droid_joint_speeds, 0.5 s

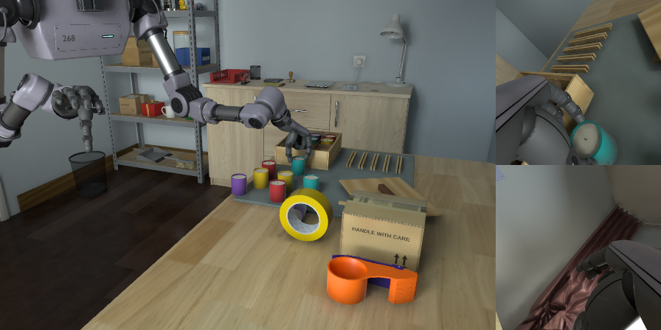R joints -17 9 140 146 36 -149, 475 -245 295, 80 -29 -53, 53 -7 84, 96, tips 15 -12 123, 26 105 124, 5 106 125, -16 106 122, -40 102 103. L joints 21 6 73 -29 -81 71, 543 417 64, 0 0 -100, -33 -95 0, 26, tips 15 -17 124, 23 -72 125, 5 -44 73, -11 -40 65, -27 -38 59. Torso joints 459. Base. Camera 1226 -632 496, -61 71 -35, 76 65 -2

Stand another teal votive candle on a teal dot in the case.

[0.00, 0.00, 0.00, 0.00, 0.00, 0.00, 0.00, 0.000, 0.000, 0.000, 0.000, 0.000, 0.000, 0.000, 0.000, 0.000, 0.000, 0.000, 0.000, 0.000, 0.000, 0.000, 0.06, 0.04, 0.33, 0.04, -0.34, -0.21, 0.90, 0.001, -0.015, -0.005, -0.002, 0.014, -0.005, 0.000, 0.000, -0.008, 0.000, 0.000, -0.008, 0.000, 0.000, -0.004, 0.000, 0.000, 0.000, 0.000]
